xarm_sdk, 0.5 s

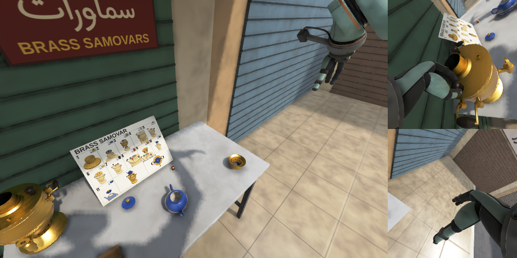R 520 -438 577, 0 -1 -100, 50 -87 1, 81, tips 13 -10 103, 18 89 104, 3 90 105. L 398 632 244, 0 -1 -100, -91 41 0, 18, tips 13 -24 104, 20 -54 105, 5 -55 106. Base. Camera 111 -8 743, 80 -9 -60, -10 -99 1
right.set_servo_cartesian([520.2, -438.3, 577.1, 179.7, 0.0, 30.0])
right.set_gripper_position(850)
right.move_thumb(12.6, -10.4, 103.3)
right.move_index(17.8, 89.0, 104.3)
right.move_middle(3.4, 89.6, 105.3)
left.set_servo_cartesian([398.2, 631.8, 244.2, -179.8, -0.3, -114.3])
left.set_gripper_position(187)
left.move_thumb(12.8, -24.3, 104.5)
left.move_index(20.5, -54.4, 105.1)
left.move_middle(4.8, -55.0, 105.8)
base.move(0.0, 0.0, 0.0)

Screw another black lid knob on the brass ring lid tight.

right.set_servo_cartesian([519.5, -438.5, 577.4, 179.7, 0.0, 30.0])
right.move_thumb(12.6, -10.3, 103.3)
left.set_servo_cartesian([396.5, 632.9, 245.3, -180.0, -0.3, -114.1])
left.set_gripper_position(46)
left.move_thumb(12.2, -25.1, 104.5)
left.move_index(20.4, -53.5, 105.4)
left.move_middle(4.8, -54.3, 106.0)
